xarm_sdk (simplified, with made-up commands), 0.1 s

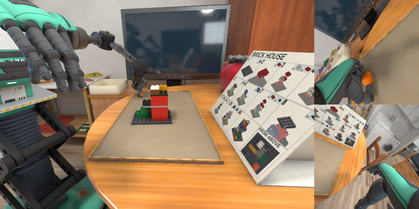R 498 -117 239, 0 0 -100, 100 -1 0, 96, tips 15 -12 123, 21 106 124, 4 107 126, -13 107 122, -28 104 102. L 288 498 14, -17 -6 -98, 40 -92 -1, 23, tips 16 -20 106, 17 -73 107, 6 -44 74, -10 -40 66, -21 -39 60. Base. Camera 778 -288 287, -40 85 -34, 91 42 -3
right.set_servo_cartesian([498.4, -116.9, 239.0, -179.8, -0.2, 89.7])
right.set_gripper_position(850)
right.move_thumb(15.0, -12.1, 123.0)
right.move_index(21.1, 105.7, 124.2)
right.move_middle(3.9, 106.8, 125.6)
right.move_ring(-12.5, 106.7, 121.6)
right.move_little(-28.1, 104.4, 102.2)
left.set_servo_cartesian([287.6, 498.2, 14.1, -179.4, 10.6, 23.6])
left.set_gripper_position(206)
left.move_thumb(16.2, -20.1, 106.2)
left.move_index(16.5, -73.2, 107.3)
left.move_middle(5.9, -43.6, 74.2)
left.move_ring(-9.9, -40.2, 65.7)
left.move_little(-21.5, -39.4, 59.7)
base.move(0.0, 0.0, 0.0)

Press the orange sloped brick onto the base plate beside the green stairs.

right.set_servo_cartesian([498.4, -117.1, 238.9, -179.8, -0.2, 89.7])
right.move_thumb(14.9, -12.0, 123.1)
right.move_middle(3.9, 106.7, 125.6)
right.move_ring(-12.6, 106.7, 121.6)
left.set_servo_cartesian([287.2, 498.0, 8.2, -179.5, 10.5, 23.6])
left.set_gripper_position(204)
left.move_thumb(16.1, -20.0, 106.2)
left.move_index(16.3, -73.2, 107.2)
left.move_middle(5.9, -43.6, 74.3)
left.move_little(-21.2, -39.5, 59.0)
